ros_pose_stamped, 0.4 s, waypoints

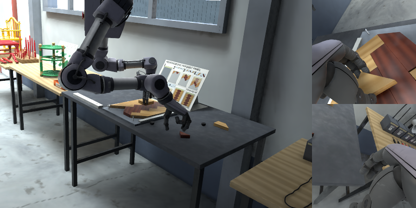R 293 -332 145, 0 0 -100, 100 0 0, 56, tips 15 11 124, 24 82 125, 5 82 125, -11 40 66, -27 38 59. L 280 251 76, 1 3 -100, 26 97 3, 37, tips 15 -20 124, 23 -72 126, 5 -72 125, -12 -43 55, -28 -40 51. Base. Camera -79 -1428 613, 23 92 -30, 97 -22 7
right_pose: {position: {x: 0.2926, y: -0.3316, z: 0.1450}, orientation: {x: 0.707, y: 0.707, z: -0.002, w: 0.001}}
right_gripper: {position: 0.0559}
right_thumb: {thumb_x: 0.0151, thumb_y: 0.0111, thumb_z: 0.1240}
right_index: {index_x: 0.0237, index_y: 0.0818, index_z: 0.1253}
right_middle: {middle_x: 0.0050, middle_y: 0.0822, middle_z: 0.1255}
right_ring: {ring_x: -0.0113, ring_y: 0.0402, ring_z: 0.0660}
right_little: {little_x: -0.0271, little_y: 0.0378, little_z: 0.0591}
left_pose: {position: {x: 0.2796, y: 0.2512, z: 0.0758}, orientation: {x: 0.129, y: 0.991, z: 0.017, w: 0.002}}
left_gripper: {position: 0.0372}
left_thumb: {thumb_x: 0.0147, thumb_y: -0.0198, thumb_z: 0.1244}
left_index: {index_x: 0.0227, index_y: -0.0719, index_z: 0.1256}
left_middle: {middle_x: 0.0050, middle_y: -0.0720, middle_z: 0.1252}
left_ring: {ring_x: -0.0118, ring_y: -0.0429, ring_z: 0.0554}
left_little: {little_x: -0.0277, little_y: -0.0401, little_z: 0.0509}
base: {forward: 0.0000, left: 0.0000, turn_left: 0.000}

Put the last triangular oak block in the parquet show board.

right_pose: {position: {x: 0.2924, y: -0.3306, z: 0.1448}, orientation: {x: 0.707, y: 0.707, z: -0.001, w: 0.000}}
right_gripper: {position: 0.0562}
right_thumb: {thumb_x: 0.0147, thumb_y: 0.0111, thumb_z: 0.1240}
right_index: {index_x: 0.0233, index_y: 0.0816, index_z: 0.1253}
right_middle: {middle_x: 0.0050, middle_y: 0.0816, middle_z: 0.1255}
right_ring: {ring_x: -0.0114, ring_y: 0.0401, ring_z: 0.0658}
right_little: {little_x: -0.0273, little_y: 0.0378, little_z: 0.0587}
left_pose: {position: {x: 0.2793, y: 0.2523, z: 0.0760}, orientation: {x: 0.130, y: 0.991, z: 0.018, w: 0.002}}
left_gripper: {position: 0.0227}
left_thumb: {thumb_x: 0.0161, thumb_y: -0.0386, thumb_z: 0.1204}
left_index: {index_x: 0.0218, index_y: -0.0615, index_z: 0.1236}
left_middle: {middle_x: 0.0050, middle_y: -0.0631, middle_z: 0.1224}
left_ring: {ring_x: -0.0116, ring_y: -0.0425, ring_z: 0.0556}
left_little: {little_x: -0.0275, little_y: -0.0401, little_z: 0.0509}
base: {forward: -0.0479, left: -0.0993, turn_left: 0.001}
